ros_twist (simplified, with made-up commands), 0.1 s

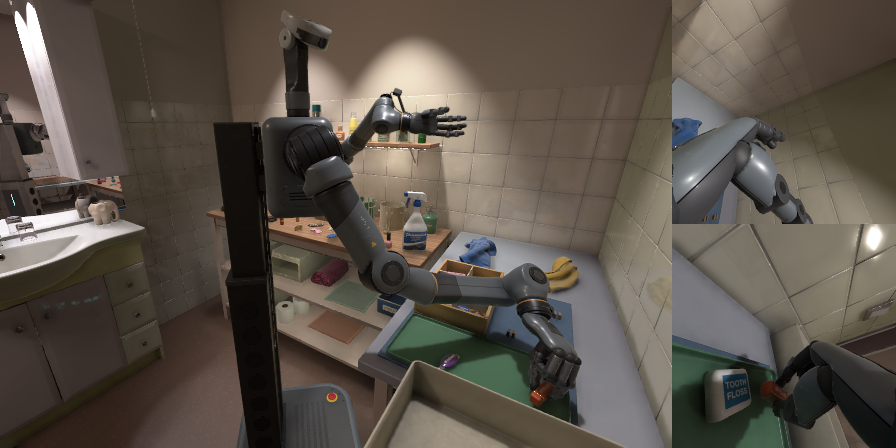R 501 -469 51, -43 -29 -86, 13 -96 26, 4, tips 15 31 123, 25 60 125, 6 44 70, -13 40 62. L 532 66 567, 59 -79 14, -79 -54 30, 96, tips 17 13 122, 29 -106 123, 6 -107 125, -18 -107 121. Base. Camera 32 -875 552, 13 94 -32, 99 -14 -1

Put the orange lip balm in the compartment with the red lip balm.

right_twist: {linear: {x: 0.018, y: 0.074, z: 0.113}, angular: {x: 0.02, y: 0.07, z: 0.63}}
right_gripper: {position: 0.000}
right_thumb: {thumb_x: 0.000, thumb_y: 0.000, thumb_z: 0.000}
right_index: {index_x: 0.000, index_y: 0.000, index_z: 0.000}
right_middle: {middle_x: 0.000, middle_y: 0.001, middle_z: -0.013}
right_ring: {ring_x: 0.000, ring_y: 0.000, ring_z: -0.013}
left_twist: {linear: {x: 0.000, y: 0.000, z: 0.000}, angular: {x: 0.00, y: 0.00, z: 0.00}}
left_gripper: {position: 0.096}
left_thumb: {thumb_x: 0.000, thumb_y: 0.000, thumb_z: 0.000}
left_index: {index_x: 0.000, index_y: 0.000, index_z: 0.000}
left_middle: {middle_x: 0.000, middle_y: 0.000, middle_z: 0.000}
left_ring: {ring_x: 0.000, ring_y: 0.000, ring_z: 0.000}
cmd_vel: {linear: {x: 0.000, y: 0.000}, angular: {z: 0.00}}
